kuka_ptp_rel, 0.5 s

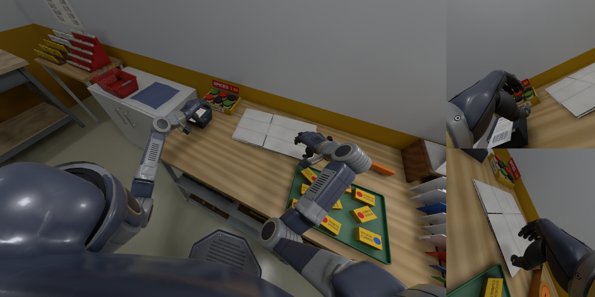R joints -33 29 52 101 9 -79 -57, 559 -192 129, 29 -8 -95, 83 52 20, 51, tips 16 18 124, 21 83 126, 4 86 125, -12 86 122, -28 88 110. L joints 60 26 -48 87 74 -41 -42, 611 264 169, 58 -37 -72, -74 13 -66, 44, tips 15 -17 125, 21 -76 125, 4 -77 125, -12 -79 122, -27 -80 110. Torso joints 653. Base. Head 17 54. Camera 103 23 654, 56 17 -81, 30 -96 0

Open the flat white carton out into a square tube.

R: PTP_REL {A1 25.96, A2 11.85, A3 -4.46, A4 -32.51, A5 16.55, A6 -0.74, A7 -48.23}
R: GRIP(62.6)
R: SET_middle({middle_x 0.0, middle_y 1.2, middle_z 0.0})
L: PTP_REL {A1 -22.56, A2 8.94, A3 3.21, A4 -24.33, A5 13.23, A6 19.67, A7 -6.68}
L: GRIP(47.3)
L: SET_thumb({thumb_x 0.0, thumb_y 5.3, thumb_z -0.3})
L: SET_index({index_x 0.2, index_y -4.0, index_z 0.0})
L: SET_middle({middle_x 0.0, middle_y -1.8, middle_z 0.0})
